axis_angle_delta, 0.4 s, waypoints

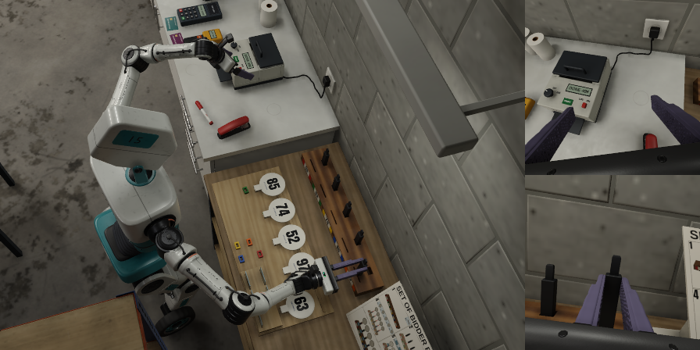R 636 -586 151, 97 -23 0, -23 -97 0, 25. L 619 292 361, 61 9 -79, 14 -99 0, 128. Base. Camera -86 -936 2058, 27 39 -88, 86 -51 4

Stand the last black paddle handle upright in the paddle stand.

right position: 4.4 -1.1 -0.7; rotation: 0.50 0.70 -0.50 0.8; gripper: 0.0
left position: 0.0 0.0 0.0; rotation: -0.99 -0.13 0.05 0.4
base: 0.0 0.0 0.0
